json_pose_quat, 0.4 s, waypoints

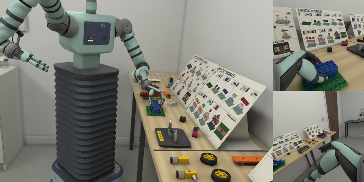R 313 -434 265, 20 82 -54, 97 -24 0, 81, tips 13 -10 103, 18 89 104, 3 90 105. L 496 96 44, 48 -47 -74, -70 -71 -1, 35, tips 13 -15 105, 18 -62 105, 3 -62 105. Base. Camera 1273 -865 464, -67 69 -28, 70 71 7
{"right": {"position": [0.313, -0.434, 0.265], "rotation": [0.297, -0.690, -0.541, -0.378], "gripper": 0.081, "thumb": [0.013, -0.010, 0.103], "index": [0.018, 0.089, 0.104], "middle": [0.003, 0.090, 0.105]}, "left": {"position": [0.496, 0.096, 0.044], "rotation": [0.135, 0.862, -0.356, 0.335], "gripper": 0.035, "thumb": [0.013, -0.015, 0.105], "index": [0.018, -0.062, 0.105], "middle": [0.003, -0.062, 0.105]}, "base": [0.000, 0.000, 0.000]}

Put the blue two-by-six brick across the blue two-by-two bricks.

{"left": {"position": [0.496, 0.096, 0.049], "gripper": 0.040, "thumb": [0.012, -0.013, 0.105], "index": [0.018, -0.066, 0.105], "middle": [0.003, -0.066, 0.105]}}
